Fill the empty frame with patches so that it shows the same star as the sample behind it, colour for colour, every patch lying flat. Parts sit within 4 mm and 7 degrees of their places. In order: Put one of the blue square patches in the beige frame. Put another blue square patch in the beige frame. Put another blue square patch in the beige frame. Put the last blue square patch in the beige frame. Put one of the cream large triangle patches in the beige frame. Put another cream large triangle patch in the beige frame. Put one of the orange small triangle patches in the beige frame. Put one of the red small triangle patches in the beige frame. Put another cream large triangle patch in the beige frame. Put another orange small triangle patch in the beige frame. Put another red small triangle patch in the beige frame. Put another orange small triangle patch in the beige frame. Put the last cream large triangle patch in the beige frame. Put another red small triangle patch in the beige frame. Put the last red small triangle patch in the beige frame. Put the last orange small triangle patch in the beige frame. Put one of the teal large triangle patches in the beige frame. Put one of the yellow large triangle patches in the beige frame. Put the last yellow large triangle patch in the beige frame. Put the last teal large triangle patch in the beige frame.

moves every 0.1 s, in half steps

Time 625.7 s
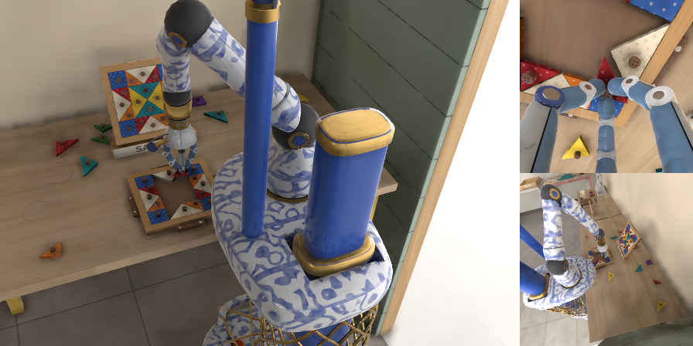C541 R453760551499600500478500597008t500490646i510505646m487507646e468630508

hold
hold
R500504500
R497508500502502499500
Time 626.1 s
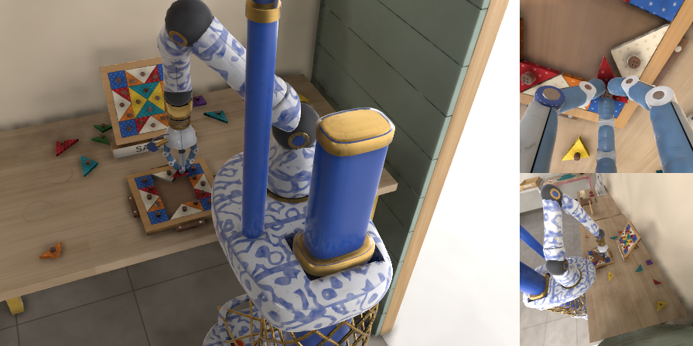C541 R453761551498600500478500598008t500490646i510505646m487507646e467630509

R496510498503504500500
R496510498
R499510498501502502500
R500512500
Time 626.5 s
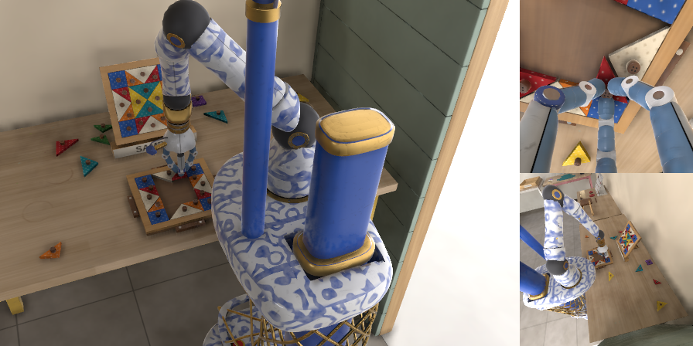C541 R452763550498600501480498598008t500490646i510505646m487507646e466631509

R500512500
R500510500
R500510500
R501508504i487494493
